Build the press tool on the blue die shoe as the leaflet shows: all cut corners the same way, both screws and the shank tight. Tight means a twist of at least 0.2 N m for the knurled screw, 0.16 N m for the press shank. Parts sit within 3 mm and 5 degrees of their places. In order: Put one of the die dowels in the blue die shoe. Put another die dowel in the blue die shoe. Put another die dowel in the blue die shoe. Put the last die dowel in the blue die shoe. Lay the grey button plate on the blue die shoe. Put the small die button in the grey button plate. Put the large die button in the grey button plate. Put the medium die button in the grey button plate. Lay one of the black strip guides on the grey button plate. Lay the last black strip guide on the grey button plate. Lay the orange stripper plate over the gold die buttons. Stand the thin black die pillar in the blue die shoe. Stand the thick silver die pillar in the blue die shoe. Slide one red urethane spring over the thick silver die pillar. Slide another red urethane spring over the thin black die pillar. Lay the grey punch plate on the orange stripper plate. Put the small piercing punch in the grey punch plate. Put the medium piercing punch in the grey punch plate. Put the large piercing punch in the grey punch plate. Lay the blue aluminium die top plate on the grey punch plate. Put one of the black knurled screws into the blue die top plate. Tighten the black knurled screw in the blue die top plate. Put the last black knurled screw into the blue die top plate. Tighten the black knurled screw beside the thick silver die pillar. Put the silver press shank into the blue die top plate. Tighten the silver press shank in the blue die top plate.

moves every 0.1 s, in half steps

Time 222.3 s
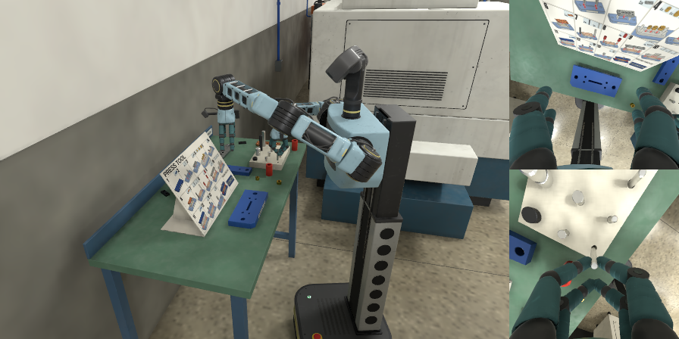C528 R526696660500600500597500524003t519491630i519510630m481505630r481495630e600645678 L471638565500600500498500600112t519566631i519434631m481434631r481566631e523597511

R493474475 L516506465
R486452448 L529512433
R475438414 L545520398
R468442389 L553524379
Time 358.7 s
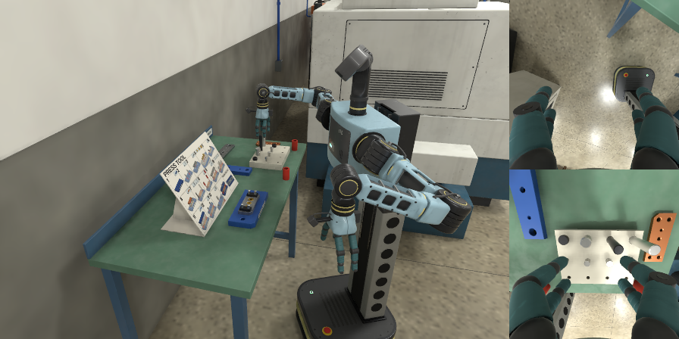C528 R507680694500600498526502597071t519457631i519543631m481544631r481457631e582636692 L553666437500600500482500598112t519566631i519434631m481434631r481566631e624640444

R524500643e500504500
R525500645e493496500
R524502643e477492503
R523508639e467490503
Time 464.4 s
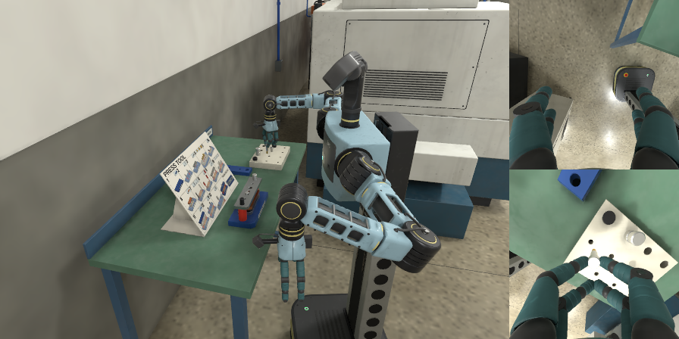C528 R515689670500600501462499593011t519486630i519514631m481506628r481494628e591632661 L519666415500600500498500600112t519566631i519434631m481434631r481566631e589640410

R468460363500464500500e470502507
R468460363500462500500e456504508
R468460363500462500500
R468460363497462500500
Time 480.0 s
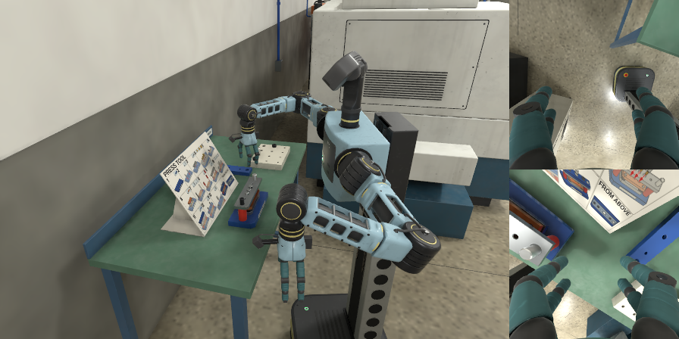C528 R487684620499600500459499591071t519457631i519543631m481543631r481456631e552632661 L518666415500600500498500600112t519566631i519434631m481434631r481566631e589641410

R456542601500548500500
R450542599501548502500
R442542595501548502500e474502492
R434544591501548502500e460502488
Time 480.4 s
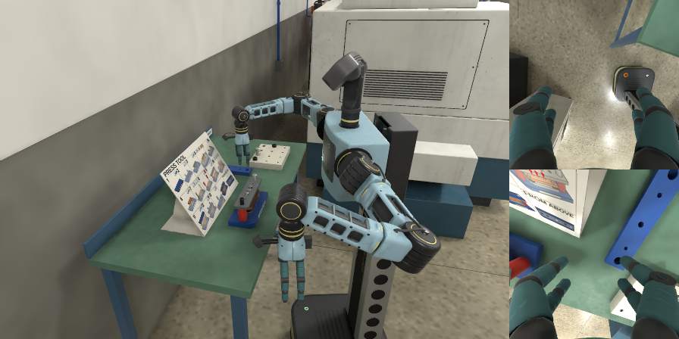C528 R479691637500600500486500599071t519457631i519543631m481543631r481456631e552633660 L518666415500600500498500600112t519566631i519434631m481434631r481566631e589641410

R428544587501548502500
R425546587503548500500
R425548583501546502500
R437554569501540502500
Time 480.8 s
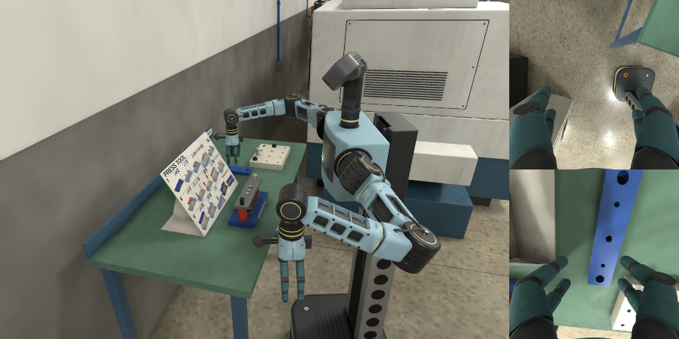C528 R467699651501600499514501599071t519457631i519543631m481543631r481456631e542634656 L518666415500600500498500600112t519566631i519434631m481434631r481566631e589641410

R449556552502530503500
R470542530504518502500
hold
hold
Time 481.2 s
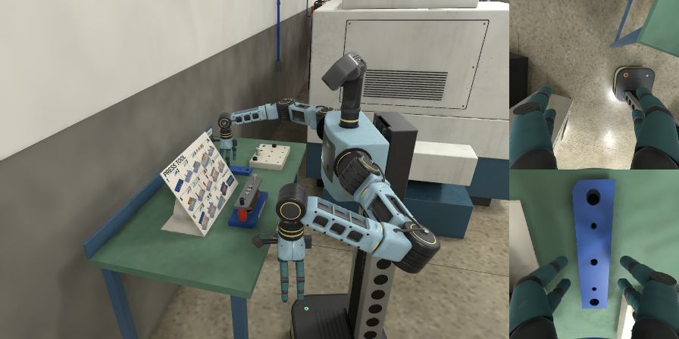C528 R460707658501600500528500596071t519457631i519543631m481543631r481456631e535637652 L518666415500600500498500600112t519566631i519434631m481434631r481566631e589641410

hold
hold
hold
hold
hold
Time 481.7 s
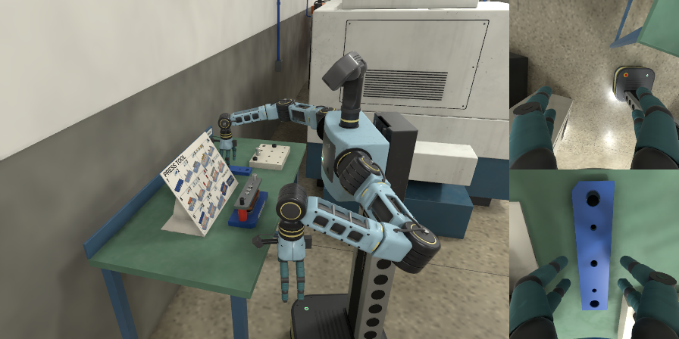C528 R460707658500600500528500596071t519457631i519543631m481543631r481456631e535637652 L518666415500600500498500600112t519566631i519434631m481434631r481566631e589641410

R500498497
hold
hold
hold
hold
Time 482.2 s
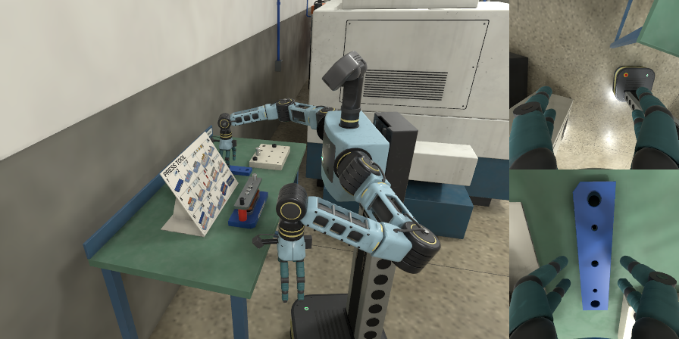C528 R460707658500600500528500596071t519457631i519543631m481543631r481456631e534637652 L518666415500600500498500600112t519566631i519434631m481434631r481566631e589641410

R503528500t500502500i500497500m500497500r500503500
R504554502498500501500t500506500i500489500m500490500r500510500
R506562501t500502500i500496500m500496500r500504500
R503548500t500508499i500488499m500488499r500512499
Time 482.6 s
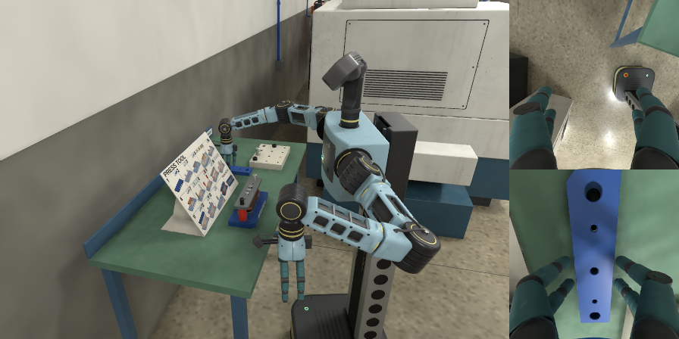C528 R460715658500600500528500596061t519460631i519537631m481538631r481462631e534640651 L518666415500600500498500600112t519566631i519434631m481434631r481566631e589641410

R502526499t500499500i500504500m500503500r500497500
Rm500504500
Ri500506500m500506500r500494500
Rr500497500
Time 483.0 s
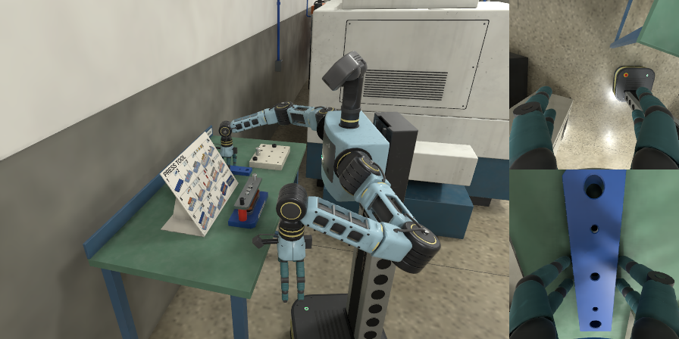C528 R460717658500600500527500596065t519460631i519541631m481540631r481460631e533641650 L518666415500600500498500600112t519566631i519434631m481434631r481566631e589641410

R503498500i500501500m500501500
hold
Rt500510500i500489500m500489500r500510500
Rt500507499r500511499
Rt500503500i500496500m500496500r500504500
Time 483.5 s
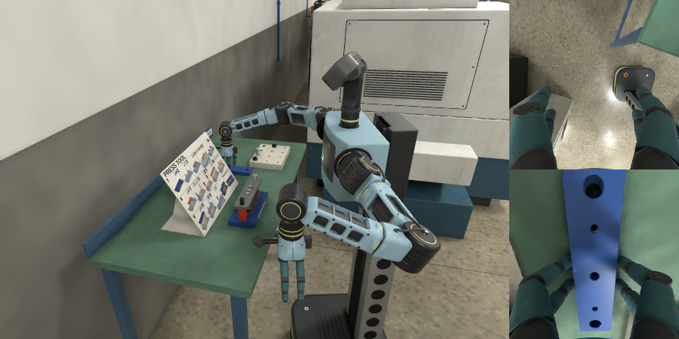C528 R460717658500600500528500596055t519465631i519536631m481536631r481465631e533641650 L518666415500600500498500600112t519566631i519434631m481434631r481566631e589641410

Rt500502500i500497500m500497500r500503500
Rt500514497i500480496m500480496r500520496
Rt500525494i500464489m500464489r500536489
Rt500530491i500456483m500456483r500543483
Rt500528491i500458483m500457483r500541483
R503492500t500526492i500460485m500460485r500538485
R503484500t500524493i500462486m500462486r500536486
R503470500i500463488m500463488r500535488
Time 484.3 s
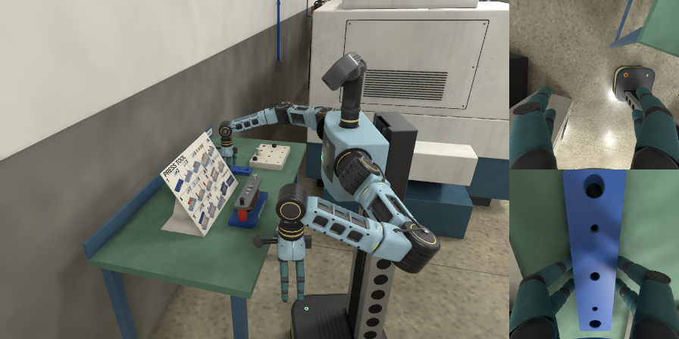C528 R460717658500600500527500596051t519467630i519535631m481535631r481467631e534641651 L518666415500600500498500600112t519566631i519434631m481434631r481566631e589641410

R502454499t499523494i500464488m500464488r500534488
R502454499t499522494
R503462498i500465489m500465489r500533489
hold
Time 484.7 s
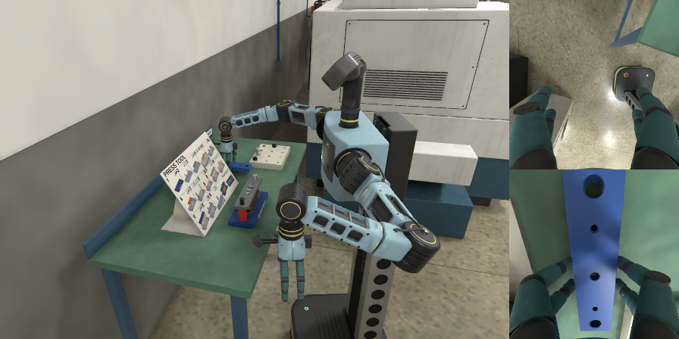C528 R460711658500600500528500596051t518467630i519535631m481535631r481467631e535639652 L518666415500600500498500600112t519566631i519434631m481434631r481566631e589641410

hold
hold
hold
hold
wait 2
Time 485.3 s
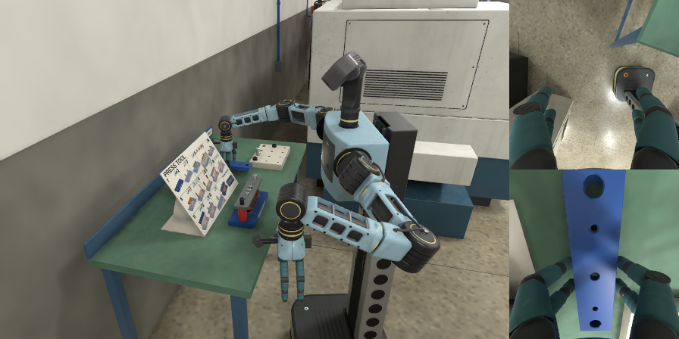C528 R460710658500600500528500596051t518467630i519535631m481535631r481467631e535638652 L518666415500600500498500600112t519566631i519434631m481434631r481566631e589641410

R503492498
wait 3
R522464489500492500500
R539432478500484500500
R557398466500478500500
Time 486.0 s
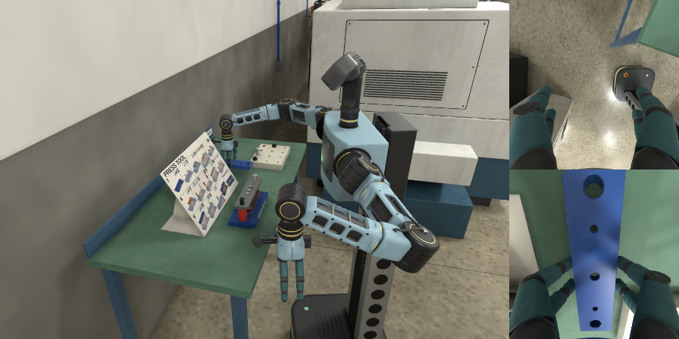C528 R462706657500600500524500597051t518467630i519535631m481535631r481467631e538637654 L518666415500600500498500600112t519566631i519434631m481434631r481566631e589641410

R567382459500474500500
R572374455500472500500
R572374453500470500500
R574380451499466498500
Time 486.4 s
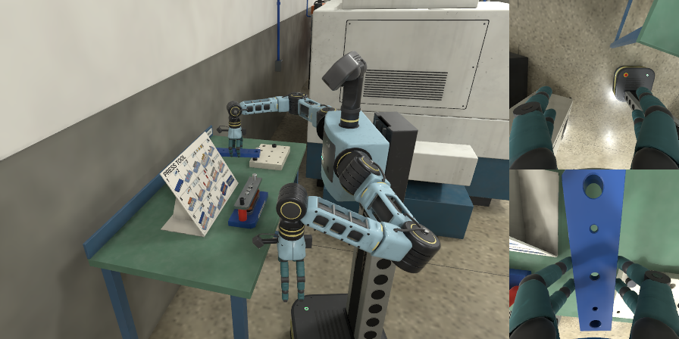C528 R472689651499600500511500599051t518467630i519535631m481535631r481467631e550632660 L519666415500600500498500600112t519566631i519434631m481434631r481566631e589641410

R577392446499464498500
R581422435500458497500
R583456424500454497500
R579482415500450497500
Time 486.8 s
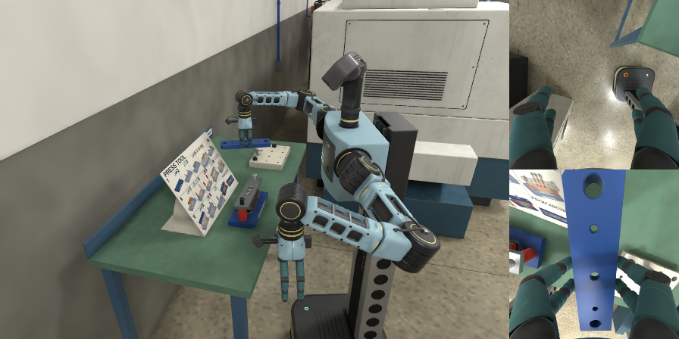C528 R484674641499600501489499599051t518467630i519535631m481535631r481467631e558630662 L518666415500600500498500600112t519566631i519434631m481434631r481566631e589641410

R569496409499450498500
R558500405499450498500
R549502402499450498500
R539502400499448498500
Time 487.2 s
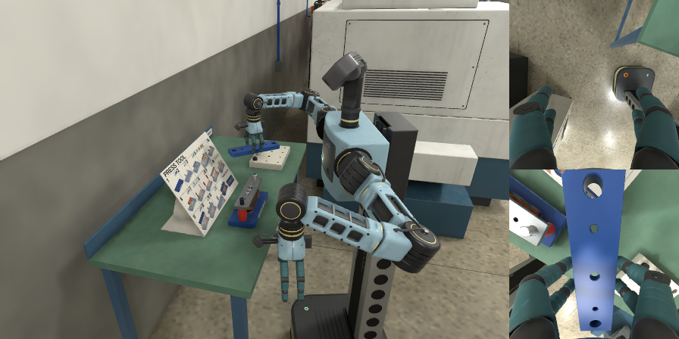C528 R496674624499600501458499591051t518467630i519535631m481535631r481467631e561630663 L518666415500600500498500600112t519566631i519434631m481434631r481566631e589641410

R532502397499448498500
R523502395499448498500e443492485 Le500502500
R515502391499450498500e427490477
R504502386499450498500e414488470
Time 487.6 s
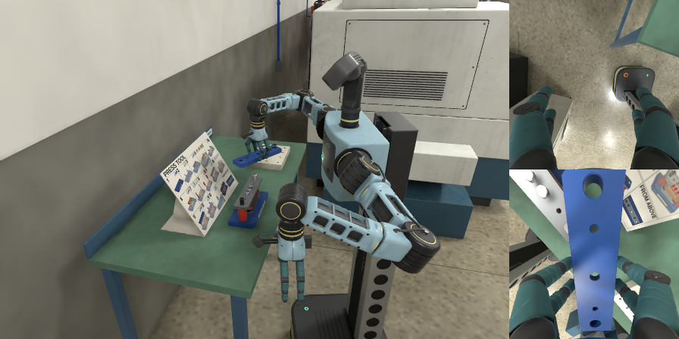C528 R499675607499600501433499575051t518467630i519535631m481535631r481467631e553629661 L518666415500600500498500600112t519566631i519434631m481434631r481566631e589641410

R497502384499448498500e404490460
R486502383499448498500e394490447 Le502494499
R476502380500448500500e390494435
R467504377498450501500e391496422
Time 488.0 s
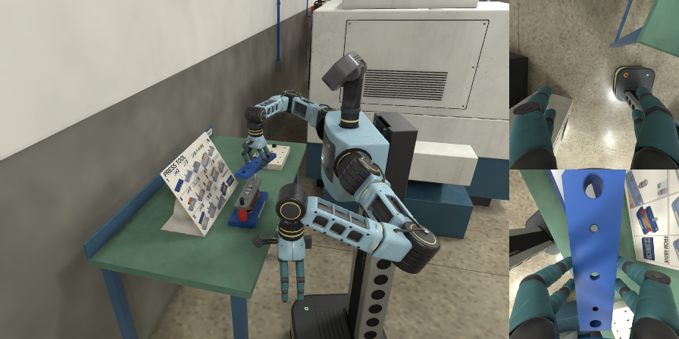C528 R497676588500600501415500552051t518467630i519535631m481535631r481467631e536628653 L518666415500600500498500600112t519566631i519434631m481434631r481566631e589640410

R462512378498452501500t501521495i499465488m499465488r499533489e397500415
R464526394497458500500e417504420
R471538416498468501500e437510430
R481530449498480501500e464512459
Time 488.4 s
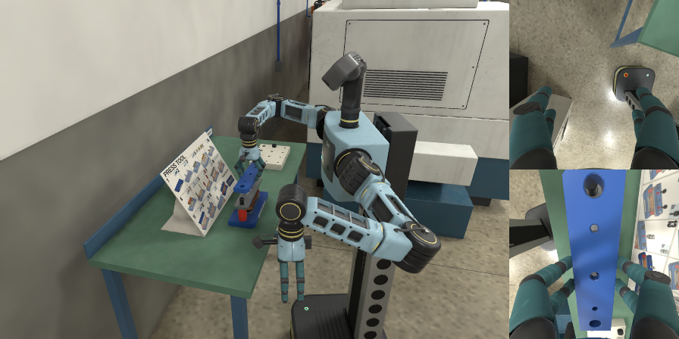C528 R490680570501600501404500529051t519467631i519535631m481535631r481467631e521628640 L518666415500600500498500600112t519566631i519434631m481434631r481566631e589640410

Re484506482
Le497496500
hold
hold
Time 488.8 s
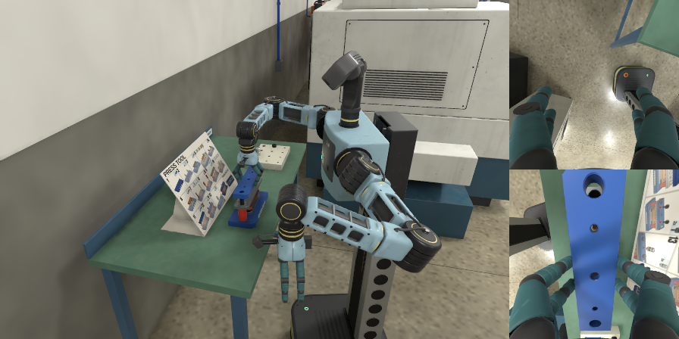C528 R489683567500600501403500525051t519467631i519535631m481535631r481467631e519630637 L519666415500600500498500600112t519566631i519434631m481434631r481566631e589640410

hold
hold
hold
R502496503
hold
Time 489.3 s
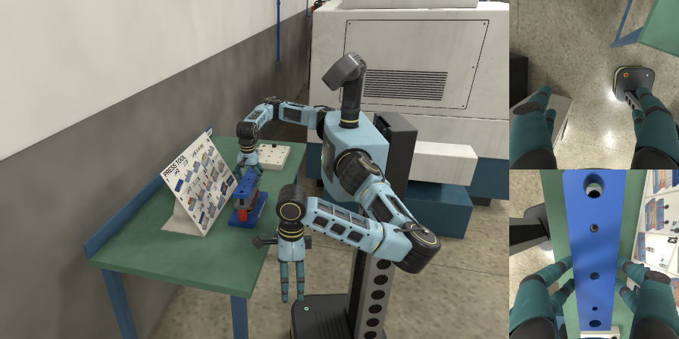C528 R489683567500600501403500525051t519467631i519535631m481535631r481467631e519630637 L518666415500600500498500600112t519566631i519434631m481434631r481566631e589640410

R501496504
hold
hold
hold
R504502502
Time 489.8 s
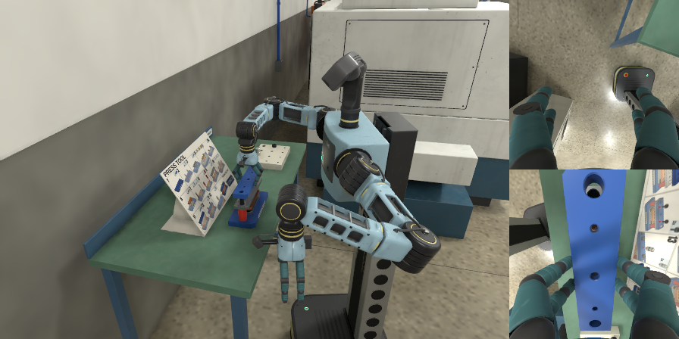C528 R489683567500600501403500525051t519467631i519535631m481535631r481467631e519630637 L518666415500600500498500600112t519566631i519434631m481434631r481566631e589640410

R504506502498498501500
R504512502
R504512502e501502502
R504512502e500500500
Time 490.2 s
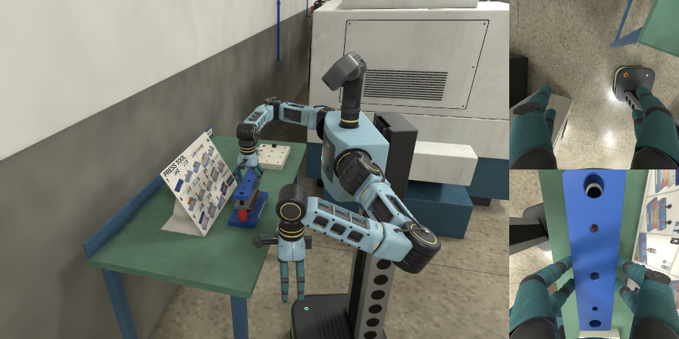C528 R489685567500600500403500524051t519467631i519535631m481535631r481467631e519631638 L518666415500600500498500600112t519566631i519434631m481434631r481566631e589640410

R503510500e500500500
Re498502497
hold
hold
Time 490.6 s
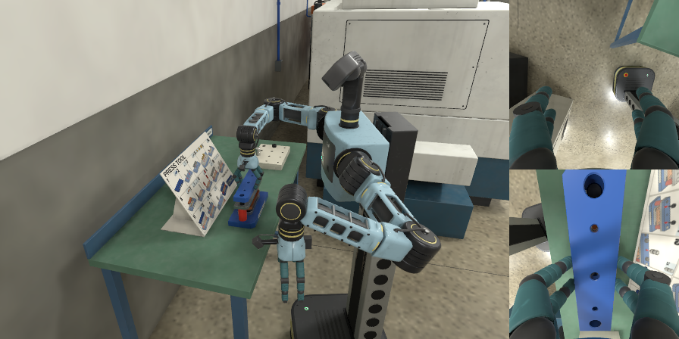C528 R489687567500600500403500524051t519467631i519535631m481535631r481467631e519631638 L518666415500600500498500600112t519566631i519434631m481434631r481566631e589640410

hold
R502516503
R502532503
R502532503
hold
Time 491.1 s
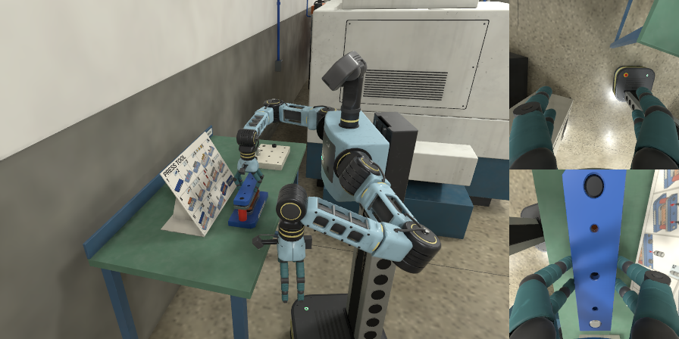C528 R489691567500600500403500524051t519467631i519535631m481535631r481467631e519633638 L518666415500600500498500600112t519566631i519434631m481434631r481566631e589640410

R504502502501500502500
R504496502
hold
hold
R501500502t500511498i500482496m500482496r500517496
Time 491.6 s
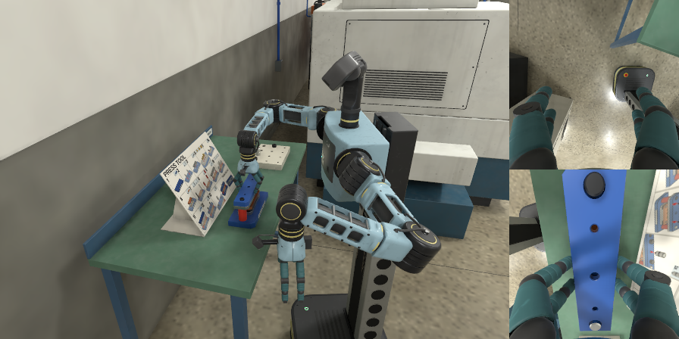C528 R489692567499600501403499524051t519467630i519535631m481535631r481467631e519633637 L518666415500600500498500600112t519566631i519434631m481434631r481566631e589640410

R503498500t500501500i500501500m500501500r500501500
Rt500498500i500502500m500502500r500498500
R502490503t500496500i500504500m500504500r500496500
R503462508t500491500i500507500m500507500r500490500
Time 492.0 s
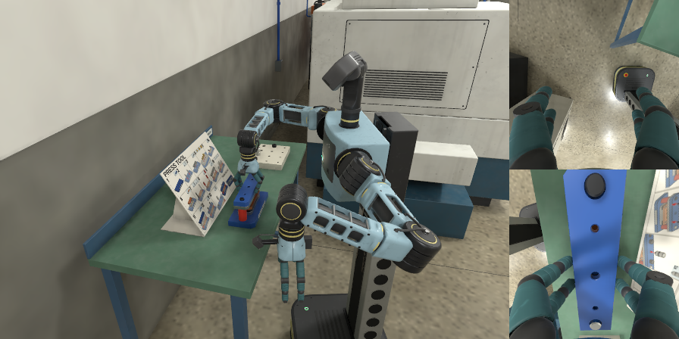C528 R489692567499600501403499524057t519465631i519538631m481538631r481465631e519633637 L518666415500600500498500600112t519566631i519434631m481434631r481566631e589640410

R506434518500504500500t500491500i500508500m500508500
R515432556499512498500t499494500i500504500m500504500r500494500
R524450597500520497500t499498500
R533474629500526497500i500499500m500499500
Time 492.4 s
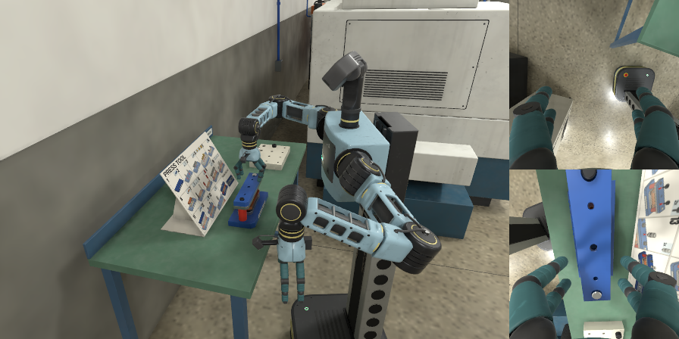C528 R491682574500600500404500529071t519457631i519544631m481544631r481457631e524630643 L518666414500600500498500600112t519566631i519434631m481434631r481566631e589640410

R536488643502530496500
R538498645502530496500
R538502645502530496500
R539508644502530496500
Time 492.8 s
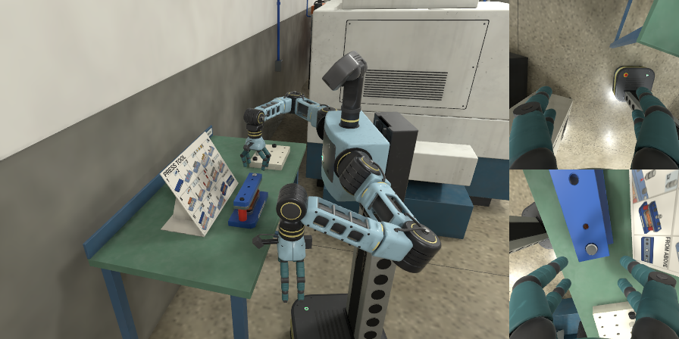C528 R497681600501600500412501547070t518457631i519543631m481543631r481457631e544630657 L518666415500600500498500600112t519566631i519434631m481434631r481566631e589640410

R539512644502530496500
R539516644505530496500
R538518645505530496500
R538520645505530496500
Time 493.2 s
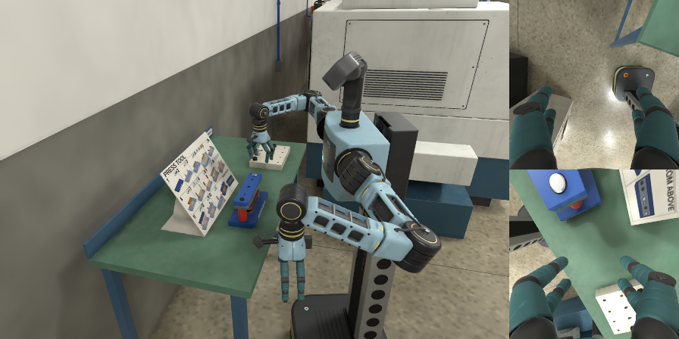C528 R503683624503600501421502561070t518457631i519543631m481543631r481457631e565631663 L519666415500600500498500600112t519566631i519434631m481434631r481566631e589640410

R538520645505530496500e596506504 Le500498500
R538520642505530496500
R538520642503530498500
R538520642503530498500
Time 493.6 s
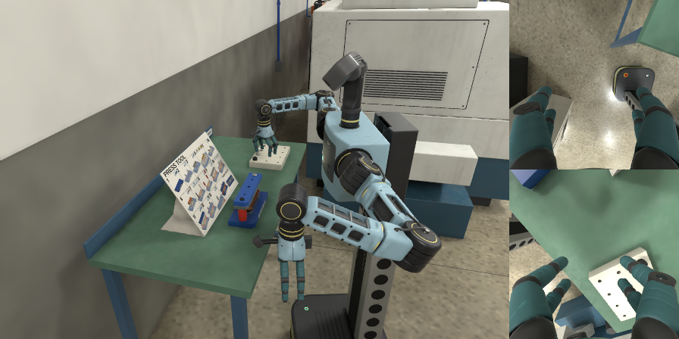C528 R509686644504600501431502572070t518457631i519543631m481543631r481457631e580631663 L518666415500600500498500600112t519566631i519434631m481434631r481566631e589640410

R539520644503530498500
R539520644505530496500e539500495
R539520644505530496500e528502497
R539520644505530496500e516502498
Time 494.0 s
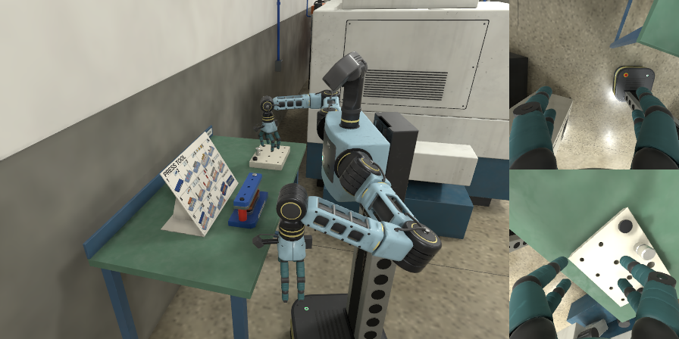C528 R515690671507600501446503584070t518457631i519543631m481543631r481457631e587631662 L519666415500600500498500600112t519566631i519434631m481434631r481566631e589640410

R539520644506530498500e506500501
R538520642506530498500e494500502
R538520642506530498500e482500503
R538522642506530498500e469500506
